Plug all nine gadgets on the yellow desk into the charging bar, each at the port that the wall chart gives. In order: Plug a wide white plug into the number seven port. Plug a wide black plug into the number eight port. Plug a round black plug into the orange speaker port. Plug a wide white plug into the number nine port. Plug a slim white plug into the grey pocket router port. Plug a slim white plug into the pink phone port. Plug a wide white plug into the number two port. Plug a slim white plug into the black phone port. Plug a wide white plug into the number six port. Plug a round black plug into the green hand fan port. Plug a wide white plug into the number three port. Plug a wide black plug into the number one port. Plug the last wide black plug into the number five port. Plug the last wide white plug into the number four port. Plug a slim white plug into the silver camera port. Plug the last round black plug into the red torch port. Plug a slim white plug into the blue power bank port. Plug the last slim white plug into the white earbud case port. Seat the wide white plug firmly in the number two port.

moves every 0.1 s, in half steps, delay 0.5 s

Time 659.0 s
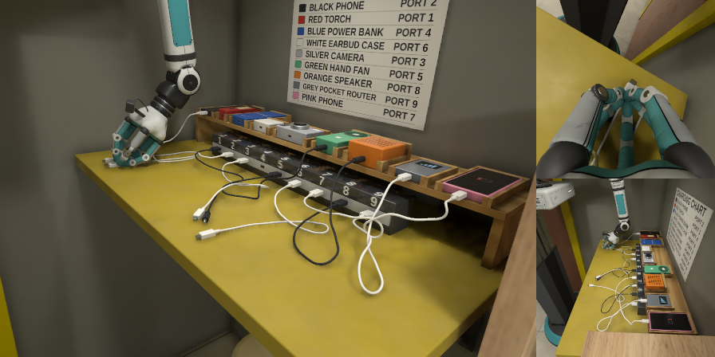C520 R414572468446576465468520593009t500486647i508497644m509510646r497509644l492494644e436426465

R498490498
R500484498m494494496
R500482496t500504498i498501499m495495497r500496498
R498482496t500503499i500501500m496497498r499498499l501502500
R498480498
R498480498r500497499l502502499
R498486496t500504498i498501499m496495497r502496498l504502498
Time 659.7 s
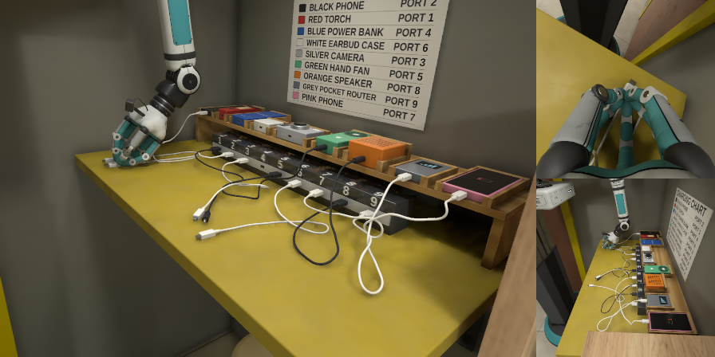C520 R414571468446576465468520593008t500487646i508497644m508510646r496509645l490496645e436424465

Rt500505497i497501498m496494496r502495497
Rt500506497i496501498m495493496r503494497l505503497
Ri495502497m494493495l506503496
R502498498t500501500i503499502m499500500r498501501l498500501
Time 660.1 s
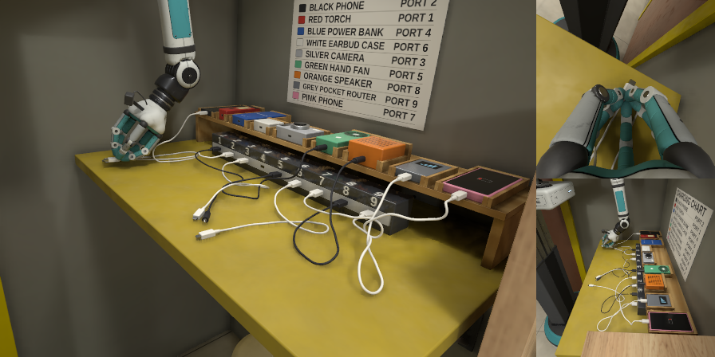C520 R414567468446577465468520593009t500487647i509497645m508510647r494510645l489496646e435420464

R510488497500506502500t500504499i499501500m497496498r501497499l503502499
R523474497497512506500t500507496i494502497m494492495r504493496l507503496
R541456497495518511500l508503495
R553442498492522515500t500502499i501500501m499499499r499499500l500501500
